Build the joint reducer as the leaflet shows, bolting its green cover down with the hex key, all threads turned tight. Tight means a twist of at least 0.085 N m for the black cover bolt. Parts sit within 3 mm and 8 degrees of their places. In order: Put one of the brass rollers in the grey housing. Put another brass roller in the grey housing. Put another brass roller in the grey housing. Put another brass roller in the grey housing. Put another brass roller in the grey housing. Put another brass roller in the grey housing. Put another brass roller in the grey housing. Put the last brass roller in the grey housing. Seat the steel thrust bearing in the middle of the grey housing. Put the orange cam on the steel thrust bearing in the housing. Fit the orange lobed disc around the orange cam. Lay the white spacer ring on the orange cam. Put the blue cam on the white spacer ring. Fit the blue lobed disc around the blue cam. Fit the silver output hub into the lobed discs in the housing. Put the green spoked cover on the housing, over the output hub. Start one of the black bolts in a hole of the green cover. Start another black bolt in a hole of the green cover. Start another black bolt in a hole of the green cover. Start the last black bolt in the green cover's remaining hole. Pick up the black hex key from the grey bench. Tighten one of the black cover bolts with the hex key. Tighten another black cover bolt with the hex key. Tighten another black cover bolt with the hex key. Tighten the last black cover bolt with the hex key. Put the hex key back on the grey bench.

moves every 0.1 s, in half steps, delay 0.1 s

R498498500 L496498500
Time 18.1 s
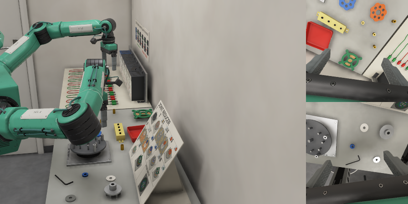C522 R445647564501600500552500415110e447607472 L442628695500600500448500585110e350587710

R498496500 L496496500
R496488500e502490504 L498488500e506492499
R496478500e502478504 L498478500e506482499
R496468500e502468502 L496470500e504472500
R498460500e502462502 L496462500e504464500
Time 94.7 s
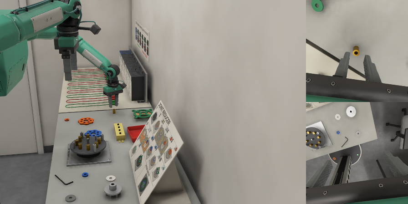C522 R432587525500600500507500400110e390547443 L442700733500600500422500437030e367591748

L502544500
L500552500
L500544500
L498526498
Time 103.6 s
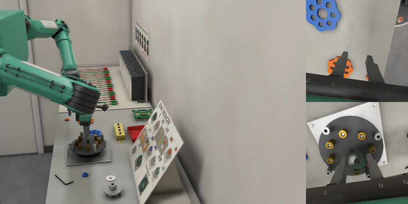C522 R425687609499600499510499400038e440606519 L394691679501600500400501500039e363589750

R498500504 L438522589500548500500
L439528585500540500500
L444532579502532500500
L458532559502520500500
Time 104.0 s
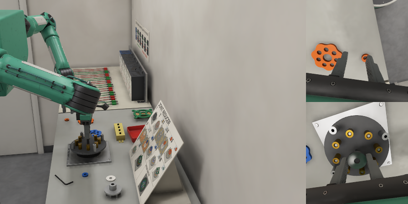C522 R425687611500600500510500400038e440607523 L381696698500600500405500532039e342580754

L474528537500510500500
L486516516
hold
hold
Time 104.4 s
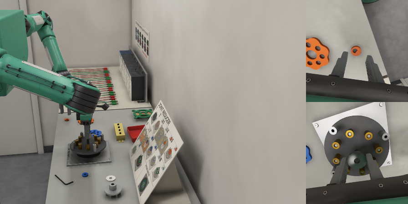C522 R425688611500600500510500400038e440607523 L376701705500600500408500538039e337578754

R498498498
hold
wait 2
R498498496 L502498496
hold
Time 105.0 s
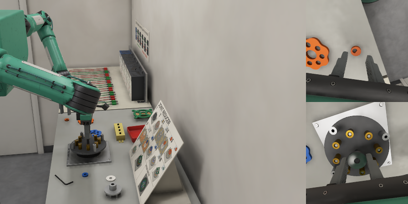C522 R425688611500600500510500400038e440607523 L376701705500600500408500538039e337578754

hold
hold
R498502500 L500522500
R498506500 L500542502
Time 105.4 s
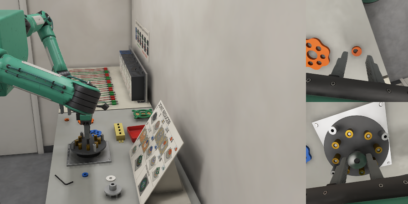C522 R425688610500600500510500400038e440607522 L377701705500600500408500538039e337578754

R500508500 L500546502
R500508498 L500538500
R498508498 L500522496
R498506498 L498508496500500500461
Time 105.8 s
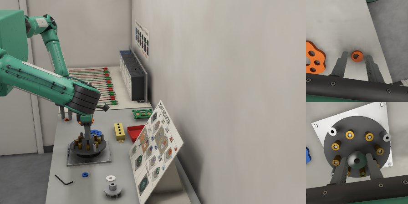C522 R425690611500600500510500400038e440608523 L377711705500600500408500538039e344584753

R498506498
R498508498
hold
hold
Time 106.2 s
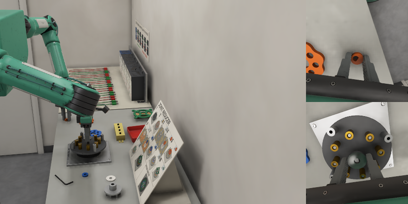C522 R425691611500600500510500400038e439609523 L377711705500600500408500538025e344584753

hold
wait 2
R498506498
R498514498
R498518498
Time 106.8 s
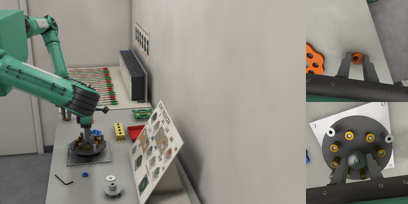C522 R425692611500600500510500400038e439610523 L377711705500600500408500538024e345584753

R498518498
R498518498500500498500
R500516498e499504506
R500512498e500500504
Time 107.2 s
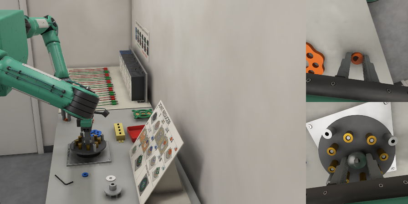C522 R425697611500600500510499400038e438612524 L377711705500600500408500538024e345584753

R498508498
hold
hold
R498500498500500500510
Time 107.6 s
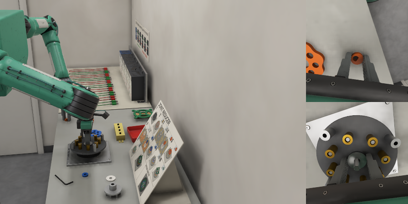C522 R425698611500600500510500400038e438612524 L377711705500600500408500538024e345584753

R498500498500500500508
hold
hold
R498496498 L498498498
R500476498 L501478494
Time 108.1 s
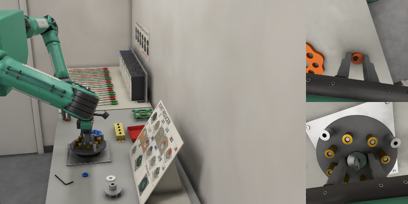C522 R425698611500600500510500400046e438612524 L377711705500600500408500538024e344584753

R502454496 L506454485502494500500
R504446485 L518440460502476500500
R515452470 L529440434500458500500
R537466437e505464439 L539448417500446500500
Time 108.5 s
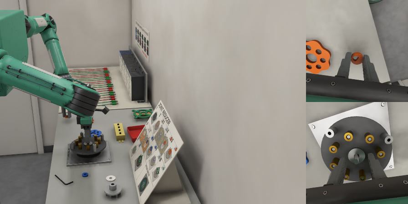C522 R425691610500600500510500400046e439609522 L379704701500600500405500531024e342582754

R556484407500500500506e498464412 L543460413500438500500
R568498388e488468397 L542470411500430500500
R567508382e481472398 L541476413500428500500
R569516382 L539478417502426500500
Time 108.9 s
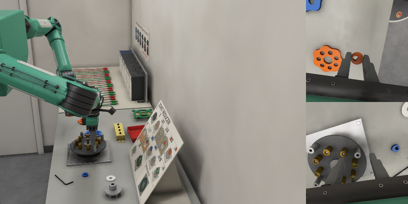C522 R437687593501600500510500400052e439601505 L388695684500600500401500487024e353588752

R570526384 L537482417502424500500
R564540390 L537484419500422498500e576548463
R556550403 L537486419500422498500e574546462
R538550429 L539488419500422500500e574550456
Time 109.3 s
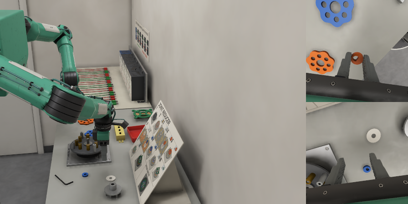C522 R452692569500600500510500400052e433599486 L397691666500600500423500436024e369598746

R521542457500500500500 L539488419500422500500e569554448
R508524483 L538490421500422500500e562554445
L539490419500422498500e560554441
L539492417500424498500e557556435
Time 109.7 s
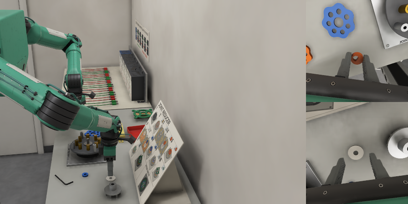C522 R458701558500600500510500400052e430601482 L407689647500600500477500403024e386612733

L541492415500426498500e555556430
L542492411500428500500e556554421
L542494409500432500500
L544496409500440500500
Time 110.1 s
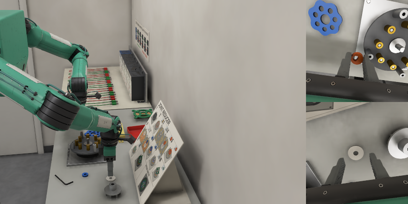C522 R458701558500600500510500400052e430601482 L415687631500600500524500403024e395621721

L542500411500450498500
L532502428500468498500
L523502451500486498500
R498498500 L513500474500496500500
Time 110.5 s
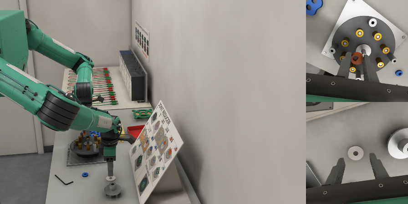C522 R458701558500600500510500400052e430601482 L424687613500600500557500418024e404630704

hold
hold
hold
hold
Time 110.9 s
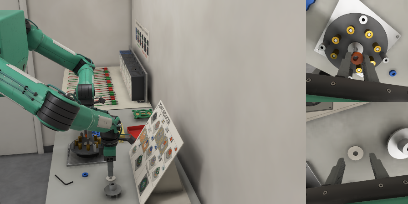C522 R458701558500600500510500400052e430601482 L426687610500600500559500419024e405631700

hold
L496500502500498500500
R498498502
hold
hold
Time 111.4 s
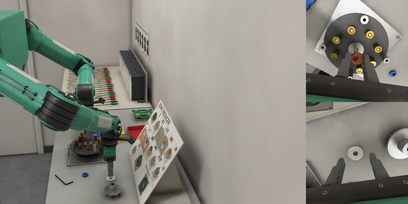C522 R458701558500600500510500400052e430601482 L425688610500600500559500419024e405631701

hold
L498502500
L496508500500500498500
L496510500
L498510500
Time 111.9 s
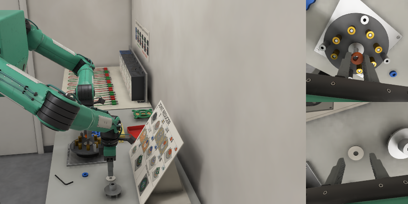C522 R458701558500600500510500400052e430601482 L425688610500600500559500419024e405631701

L498508500
L498508500
L498508502
L498508502
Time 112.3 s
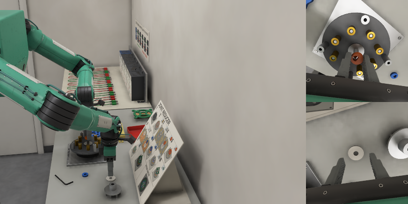C522 R458701558500600500510500400052e430601482 L425691610501600500559500419024e404632701

hold
hold
L498500500
hold
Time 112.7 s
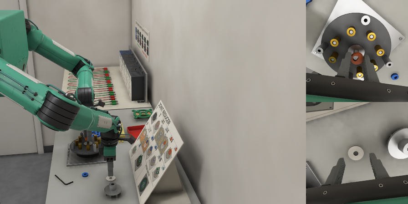C522 R458701558500600500510500400052e430601482 L425692610501600500559500419024e404633701

L498500500
L498506500
L498516500
L498520500
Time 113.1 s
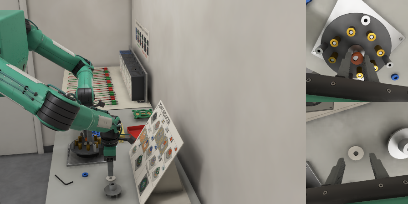C522 R458701558500600500510500400052e430601482 L425693610501600500559500419024e404633700

L498520500
L496516500
L496510500
hold
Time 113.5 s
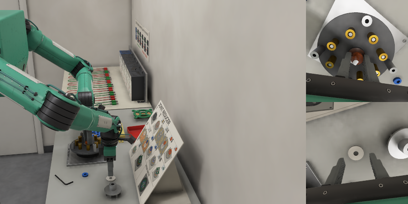C522 R458701558500600500510500400052e430601482 L425697610501600500559500419024e402634700

hold
L498502500500500500510
L498502500500500500508
hold
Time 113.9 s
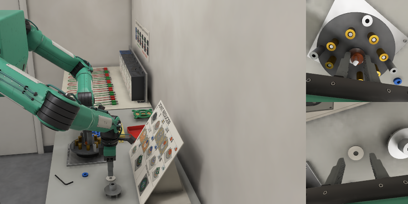C522 R458701558500600500510500400052e430601482 L425697610501600500559500420035e402635700

hold
L498488500e506490501
L498466500e511482505
L497450510e508478515
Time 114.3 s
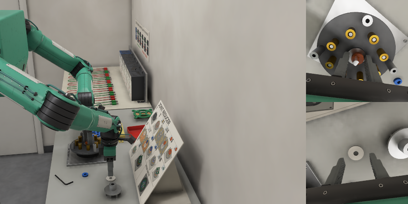C522 R458701558500600500510500400052e430601482 L425696610501600500559500419032e403633700

L491450531e500476532
L485462562500504500500
L477476597500508502500
L471488622500510502540
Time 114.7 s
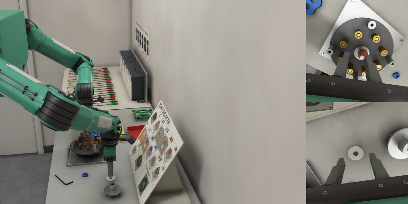C522 R458701558500600500510500400052e430601482 L423687619501600500558500418032e399627712

L468496630500510500540
L468500632500512500540e417436604
L468504630500514500538e412430594
L470508628500516500500e409430583
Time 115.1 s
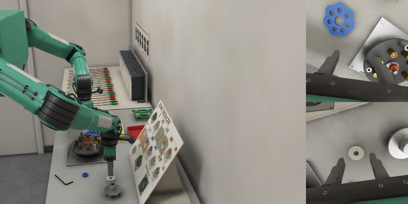C522 R458701559500600500510500400052e430601482 L418686644501600500552500414078e386617730

L468514630500516502500e405430571
L468516628500514502500e408430559
L470520628500512500500e411430548
L472526624500512500500
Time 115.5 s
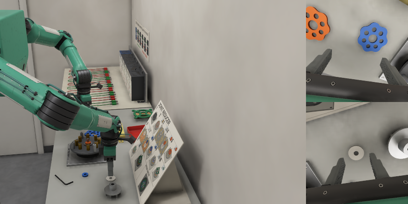C522 R458701559500600500510500400052e430601482 L411689672500600500542500409104e365602746

L473532618502510500500
L476534595502508500500
L483532564
L490524535
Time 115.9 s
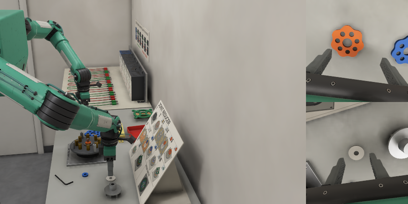C522 R458701559500600500510500400052e430601482 L405697698500600500534500406104e349590752

hold
R498498498
hold
hold
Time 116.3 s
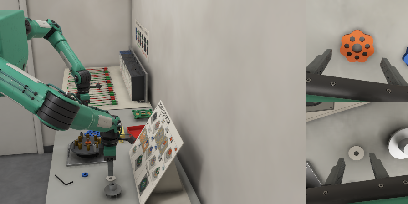C522 R458701559500600500510500400052e430601482 L405699701500600500534500406104e349590752

hold
hold
L500498496
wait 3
L500514500
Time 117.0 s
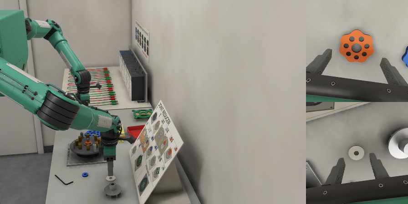C522 R458701559500600500510500400052e430601482 L405699700500600500534500406104e349590752

L500530500
L500542500
L500544498
L498538498
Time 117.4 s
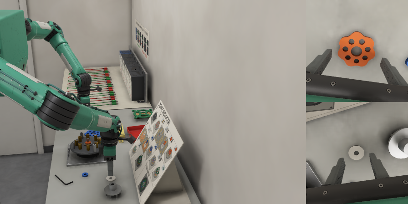C522 R458701559500600500510500400052e430601482 L405706701500600500534500406104e352595751

L498528498
L498514498
L498504498
hold
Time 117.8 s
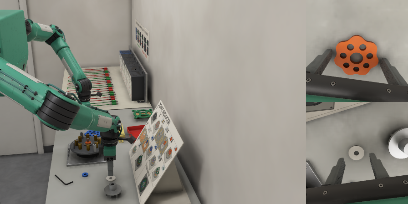C522 R458701559500600500510500400052e430601482 L405711701500600500535500406104e353597750

hold
L498500498500502500460
L498500498500502500460
L498500498500500500460
L498500498500500500490
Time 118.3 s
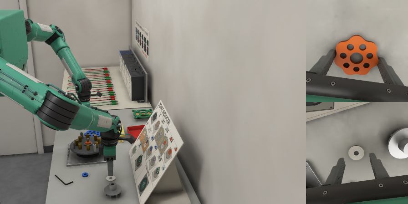C522 R458701559500600500510500400052e430601482 L405711701500600500534500406089e353597750

L498500498500500500490
L498500498500500500490
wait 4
L500476496
L501450490500502500500
L506428467500506500500
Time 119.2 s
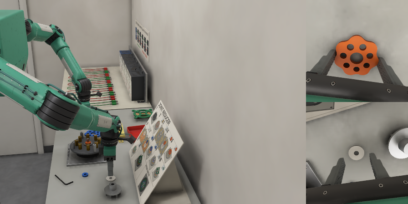C522 R458701559500600500510500400052e430601482 L405710700500600500534500406088e352597750

L511418436500512500500e518488500
L520428407500516500500
L524446389500518500500
L525462379500522500500
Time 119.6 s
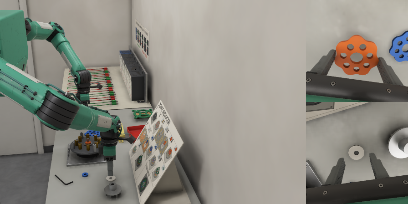C522 R458701559500600500510500400052e430601482 L408695689501600500526500404088e355594750

L523474377500524500500
L524480377500524500500e598558445
L524484375500524500500e603556434
L524490373500526500500e602556424
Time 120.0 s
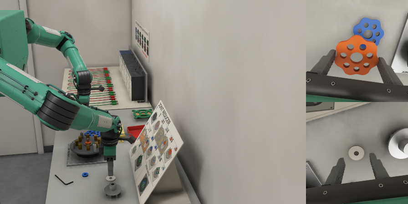C522 R458701559500600500510500400052e430601482 L414688663500600500510500400088e373606742

L524494375500526500500e597554415
L524494375500522498500e592548407
L523496377498520498500e586542402
L521498381498518498500
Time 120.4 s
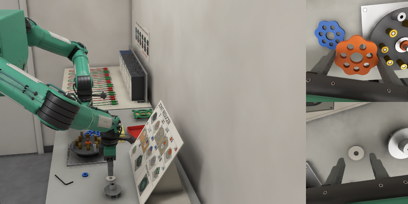C522 R458701558500600500510500400052e430601482 L419687636500600500492500400088e394618724

L522500391500514500500
L517502416500508500500
L510502443
L503500472498502498500
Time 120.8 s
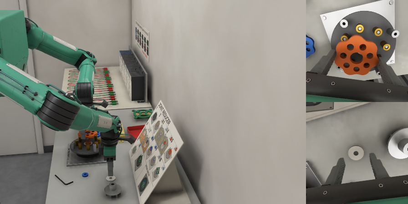C522 R458701558500600500510500400052e430601482 L424687613500600501481501402088e408625704

hold
hold
hold
hold
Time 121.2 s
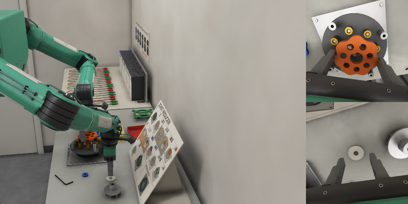C522 R458701558500600500510500400052e430601482 L425688610501600500480500402088e409626701

hold
L498500502
L496500504
hold
hold
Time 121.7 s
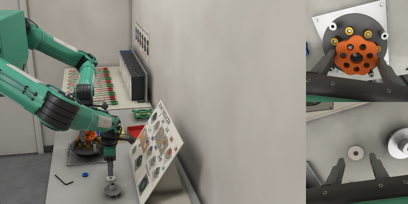C522 R458701558500600500510500400052e430601482 L425688610501600500480500402088e409626701

hold
R496518502 L498504500502500500500
R496536504 L498510500
R496544504 L498514500
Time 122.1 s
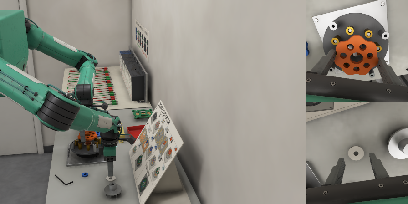C522 R458703559500600500510500400052e430602482 L425688610501600500480500402088e409626701

R496538502e502518518 L498514500
R496524500 L498512500
R498508500500500500460 L498508500
R498500500500500500460 L498508500
